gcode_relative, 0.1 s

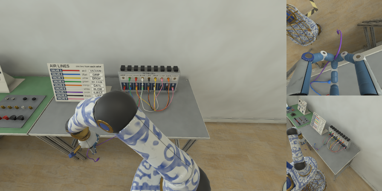R 253 437 896, 0 0 -100, 85 52 0, 0, tips 0 -9 133, 5 5 133, -7 4 134. Base. Head 0 48. Camera 19 151 1594, 67 0 -74, 0 -100 0

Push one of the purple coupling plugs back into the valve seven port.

G91 G1 X0.2 Y0.9 Z-0.4
